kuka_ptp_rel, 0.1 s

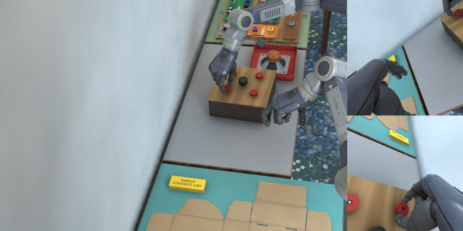R joints 30 81 -81 67 94 -61 -27, 602 -72 100, 0 0 -100, 50 86 0, 11, tips 15 29 124, 16 64 125, 7 45 63, -10 43 56, -22 42 51. L joints 57 82 -65 130 65 -100 62, 401 185 191, 0 0 -100, -100 0 0, 84, tips 15 3 125, 24 -96 125, 7 -96 125, -10 -40 66, -21 -39 59. Torso joints 509. Base. Camera 425 1342 1288, 19 -71 -67, -98 -17 -10

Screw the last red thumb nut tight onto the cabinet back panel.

R: PTP_REL {A1 0.34, A2 1.52, A3 -2.29, A4 3.60, A5 -6.70, A6 1.51, A7 14.62}
R: GRIP(0.0)
L: PTP_REL {A1 -0.07, A2 0.13, A3 0.19, A4 -0.05, A5 0.18, A6 -0.10, A7 0.02}
L: GRIP(83.9)
SET_torso({t1 -0.9})
